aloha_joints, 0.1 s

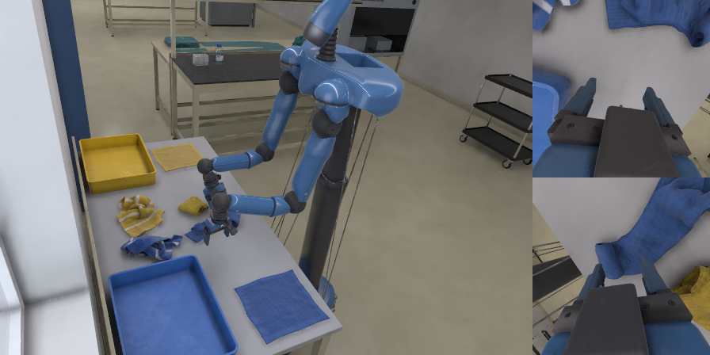R joints -16 10 85 24 -107 -54, 408 -29 895, -33 32 -89, 89 -20 -40, 65. L joints 5 6 99 13 -105 -70, 468 200 927, 0 -21 -98, -93 -35 7, 86. Torso joints 794. Base. Camera 703 1431 2045, -27 -80 -54, -96 26 11
[0.082, 0.097, 1.728, 0.219, -1.832, -1.230, 0.92, -0.281, 0.170, 1.476, 0.426, -1.869, -0.938, 0.69, 0.794, 0.000, 0.000, 0.000]

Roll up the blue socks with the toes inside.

[0.081, 0.096, 1.730, 0.219, -1.832, -1.229, 0.92, -0.319, 0.097, 1.615, 0.356, -1.814, -0.929, 0.71, 0.794, 0.000, 0.000, 0.000]
